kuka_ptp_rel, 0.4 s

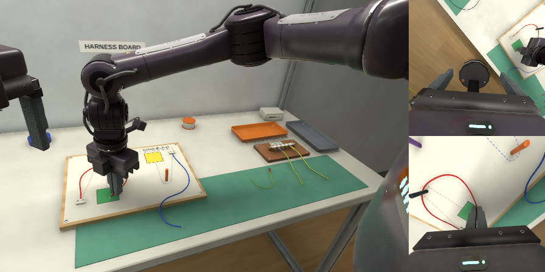R joints 78 34 -99 68 -72 -3 37, 558 -235 31, 0 0 -100, -100 5 0, 2. L joints 114 7 -105 78 -84 26 159, 512 0 284, 0 0 -100, 0 -100 0, 110. Torso joints 784. Camera 225 116 478, 28 -81 -52, -92 -39 11

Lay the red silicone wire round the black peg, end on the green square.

R: PTP_REL {A1 -0.52, A2 -3.43, A3 0.08, A4 -5.70, A5 0.00, A6 1.01, A7 0.79}
R: GRIP(0.0)
L: PTP_REL {A1 0.03, A2 0.04, A3 0.07, A4 0.16, A5 -0.02, A6 -0.04, A7 0.13}
